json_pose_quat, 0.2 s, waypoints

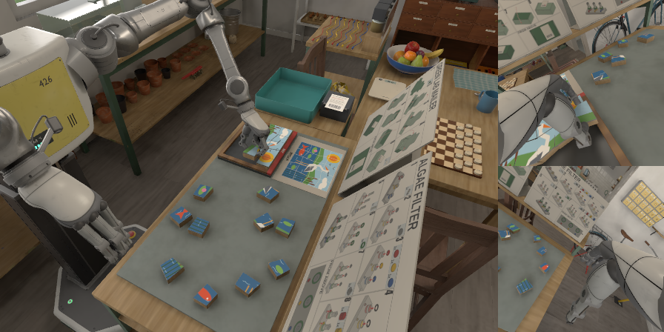R 486 -176 343, 0 0 -100, 100 0 0, 104, tips 9 -10 133, 25 112 135, 7 113 135, -11 113 131. L 506 416 71, -3 -25 -97, -99 11 0, 24, tips 15 -23 122, 17 -77 123, 7 -49 68, -11 -46 60. Base. Camera 874 -339 835, -32 63 -70, 89 46 1
{"right": {"position": [0.486, -0.176, 0.343], "rotation": [0.000, 0.707, 0.707, -0.001], "gripper": 0.104, "thumb": [0.009, -0.010, 0.133], "index": [0.025, 0.112, 0.135], "middle": [0.007, 0.113, 0.135], "ring": [-0.011, 0.113, 0.131]}, "left": {"position": [0.506, 0.416, 0.071], "rotation": [0.095, 0.660, -0.740, 0.087], "gripper": 0.024, "thumb": [0.015, -0.023, 0.122], "index": [0.017, -0.077, 0.123], "middle": [0.007, -0.049, 0.068], "ring": [-0.011, -0.046, 0.060]}, "base": [0.000, 0.000, 0.000]}

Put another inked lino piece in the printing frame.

{"right": {"position": [0.486, -0.177, 0.343]}, "left": {"position": [0.505, 0.418, 0.068], "rotation": [0.095, 0.662, -0.739, 0.086], "gripper": 0.008, "thumb": [0.016, -0.035, 0.120], "index": [0.019, -0.066, 0.120], "ring": [-0.011, -0.045, 0.061]}}
